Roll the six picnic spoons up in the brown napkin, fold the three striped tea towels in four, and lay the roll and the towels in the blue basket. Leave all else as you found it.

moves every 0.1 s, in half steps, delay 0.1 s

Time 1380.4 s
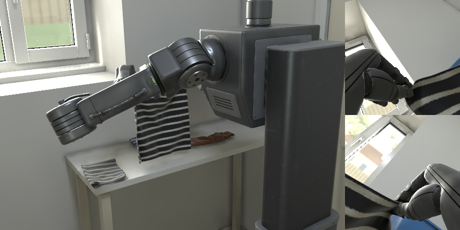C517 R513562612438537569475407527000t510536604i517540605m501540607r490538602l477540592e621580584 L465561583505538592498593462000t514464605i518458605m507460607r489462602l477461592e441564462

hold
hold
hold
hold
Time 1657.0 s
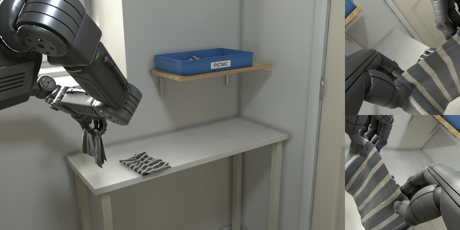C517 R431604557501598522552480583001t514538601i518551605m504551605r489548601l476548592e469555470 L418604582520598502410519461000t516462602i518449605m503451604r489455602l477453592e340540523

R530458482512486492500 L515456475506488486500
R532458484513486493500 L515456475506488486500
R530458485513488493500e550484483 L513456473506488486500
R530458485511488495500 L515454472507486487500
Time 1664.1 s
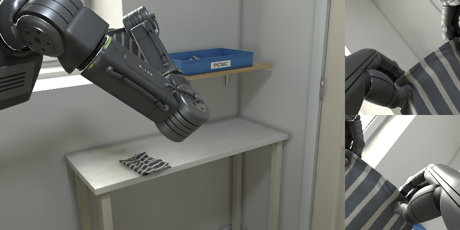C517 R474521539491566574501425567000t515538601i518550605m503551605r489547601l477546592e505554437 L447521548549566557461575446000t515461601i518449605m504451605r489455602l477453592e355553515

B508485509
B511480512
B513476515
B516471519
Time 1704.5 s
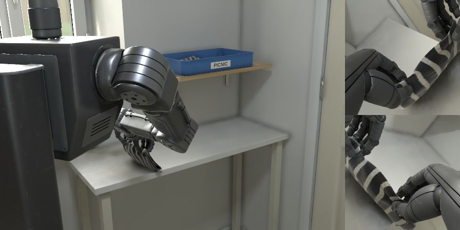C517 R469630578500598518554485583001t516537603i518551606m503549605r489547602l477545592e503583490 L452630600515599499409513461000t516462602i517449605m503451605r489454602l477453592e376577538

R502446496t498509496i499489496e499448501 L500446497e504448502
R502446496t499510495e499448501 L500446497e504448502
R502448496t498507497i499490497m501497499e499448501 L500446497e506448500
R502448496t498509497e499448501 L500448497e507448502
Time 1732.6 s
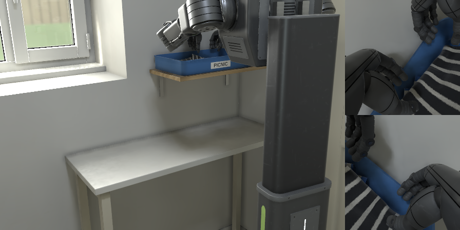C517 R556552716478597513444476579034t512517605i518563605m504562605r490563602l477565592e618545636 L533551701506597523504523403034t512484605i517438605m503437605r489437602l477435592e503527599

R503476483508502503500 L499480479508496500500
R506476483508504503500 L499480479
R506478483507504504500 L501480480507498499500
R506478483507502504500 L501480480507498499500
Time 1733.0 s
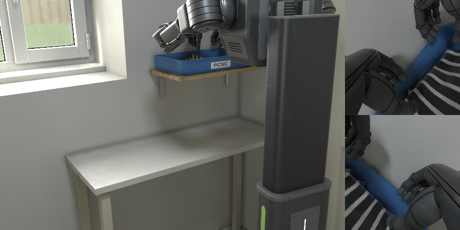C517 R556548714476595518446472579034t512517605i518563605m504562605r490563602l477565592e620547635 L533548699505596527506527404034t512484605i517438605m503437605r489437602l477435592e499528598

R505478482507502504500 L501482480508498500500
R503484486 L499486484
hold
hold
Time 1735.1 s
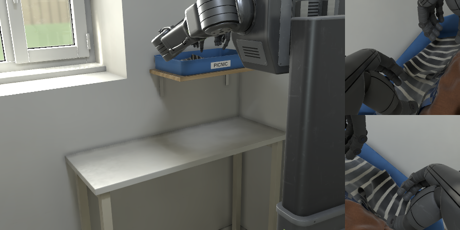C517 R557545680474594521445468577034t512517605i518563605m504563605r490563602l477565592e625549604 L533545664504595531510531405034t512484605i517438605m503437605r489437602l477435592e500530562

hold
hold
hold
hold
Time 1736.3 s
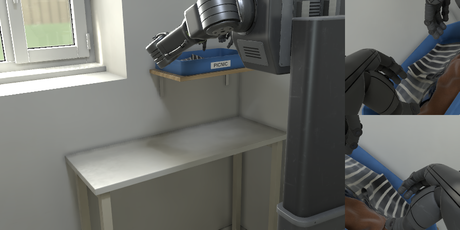C517 R562542672469590530448458574042t512512605i518567605m504567605r490567602l476569592e631555599 L535542655502591542511541410042t513488605i517433605m503433605r489433602l477431592e495536556

R522488457513504507500t501498500i500501500m500502500r500502500l501501500 L507490449517498500500t500502500i500499500m500498500r500499500l500498500
R521492455511504506500t501493500i500506500m500506500r500507500l500505499 L507494446516498502500t500507500i500494500m500494500r500494500l500495499
R521496455510504505500t500497500i500502500m500502500r500502500l500501500 L506496448516496502500t500503500i500498500m500498500r500498500l500498500
R520498457510504505500t500494500i500506500m500506500r500506500l500506498 L506500448517496503500t500507500i500494500m500494500r500494500l500495499e485526470
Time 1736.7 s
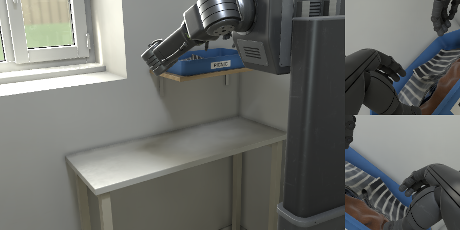C517 R566540665465586537452449572053t513507605i518572605m503572606r490573602l477573592e637560593 L536540647500586551511551415052t512493605i518428605m503428605r489428602l477426592e491541551

R520500457508502506500t500497500i500503500m500503500r500502500l500503499 L504502446517494503500t500503500i500497500m500497500r500497500l500498499e485526470
R520502457508502506500t500494500i500506500m500506500r500506500l500505498 L504502446516494502500t500506500i500494500m500494500r500494500l500496498
R520502457507504504500t500497500i500503500m500503500r500503500l500503499 L504502446516494502500t500503500i500497500m500497500r500497500
R520502457508504503500t500495500i500505500m500505500r500505500l500505498 L506502448516494502500t500505500i500495500m500495500r500495500l500494498
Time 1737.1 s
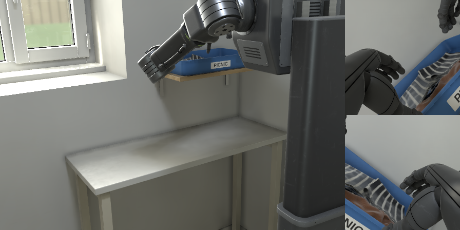C517 R569540658463583542455444570064t513501605i518578606m503578606r490578602l477578590e641565587 L537540638497580560513559421064t512499605i518422606m503422605r489422602l477423591e489546545

R520502457508504503500 L506502448515494505500l499494498
R520502457508504503500t500495500i500505500m500505500r500505500l500504498 L504504446514494503500t500505500i500495500m500495500r500495500l499494497
R520502457510504505500 L504504446516494502500i500497500
R520502457510504505500t500496499i500504499m500505499r500505500l500503498 L504504446516496502500t500504499i500496499m501495500r500496500l500496498
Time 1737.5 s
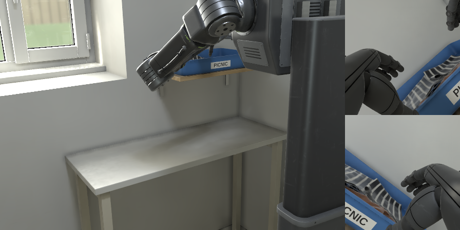C517 R573541651462579547458440568075t512495605i518584606m503583606r490583602l477583588e645569581 L538540630493574567514567427075t512505605i518416606m503417605r489417602l477418589e488551540

R518502455508502503500t500497499 L507504446517496503500r501497500
R520500457507502504500t500496499i500503499m500504500r500504500l500504498 L506502448517494503500t500504499i500496499m500496500r501496500l500495497e514542457
R517502459507504504500 L506502451514494503500e523550454
R512500472 L504502463510496502500e522540465
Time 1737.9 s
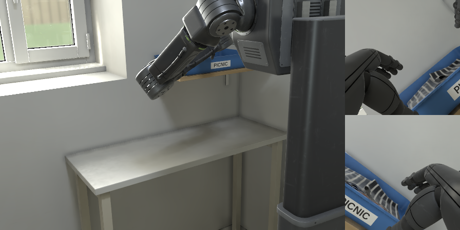C517 R576541644461576552461435565081t512491604i518585605m503588605r490588602l477585588e649572573 L539541621490567573515574434081t512509604i518412605m504412605r490412602l477414587e488556533

R506500483 Lm500499500
hold
hold
hold
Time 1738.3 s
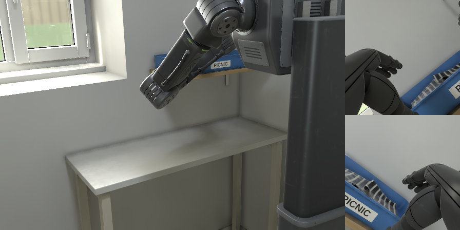C517 R578541641461574554463433565081t512489603i518589604m503589605r490590602l477588586e650573569 L539541617489564576516577438081t512511603i518410604m503410605r490410602l477415587e491562529

hold
hold
R502498496
hold
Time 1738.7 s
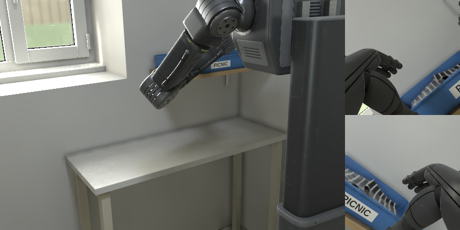C517 R578541641461574554463433565081t512489603i518589604m503589605r490590602l477588586e650573569 L539541617489564576516577438081t512511603i518410604m503410605r490410602l477415587e491562529

L501498499
hold
hold
hold
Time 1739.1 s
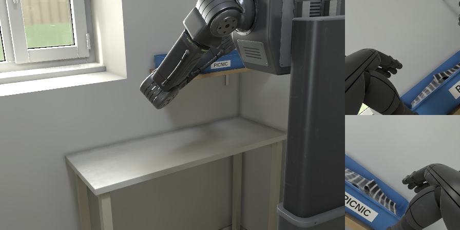C517 R578541641461574554463433565081t512489603i518589604m503589605r490590602l477588586e650573569 L540541617489564576516577438081t512511603i518410604m503410605r490410602l477415587e491562529

hold
hold
hold
hold
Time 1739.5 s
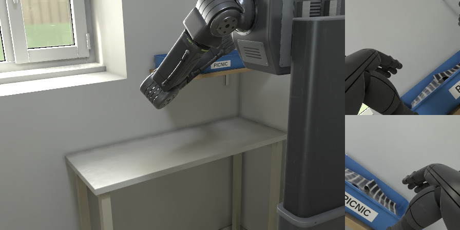C517 R578541641461574554463433565081t512489603i518589604m503589605r490590602l477588586e650573569 L540541617489564576516577438081t512511603i518410604m503410605r490410602l477415587e491562529

hold
hold
hold
hold
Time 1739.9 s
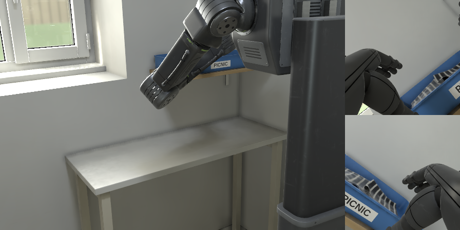C517 R578541641461574554463433565081t512489603i518589604m503589605r490590602l477588586e650573569 L540541617489564576516577438081t512511603i518410604m503410605r490410602l477415587e491562529

done
